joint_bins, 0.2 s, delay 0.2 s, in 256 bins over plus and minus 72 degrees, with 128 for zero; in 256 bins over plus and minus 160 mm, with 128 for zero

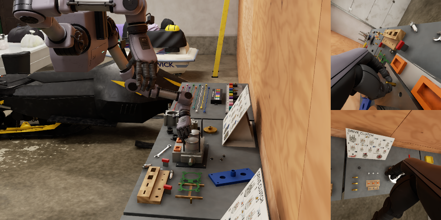R joints 1 118 97 -71 82 -137, 377 -456 1452, -40 23 -89, 71 -54 -46, 96, tips 15 -12 123, 26 105 124, 5 106 125, -16 106 122, -40 102 103. L joints 15 18 59 70 -82 -131, 443 277 893, 32 -26 -91, 25 95 -18, 0, tips 13 -38 124, 21 -53 125, 5 -45 63, -12 -43 56, -28 -40 51. Torso joints 698. Base. Camera 656 -1618 1753, -16 93 -33, 99 16 -2

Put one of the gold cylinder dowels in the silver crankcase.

128 128 128 128 128 128 255 128 128 128 128 128 128 128 128 128 128 128 128 128 128 128 128 128 128 128 128 128 0 128 128 128 128 128 128 128 128 128 128 128 128 128 128 128 128 128 128 128
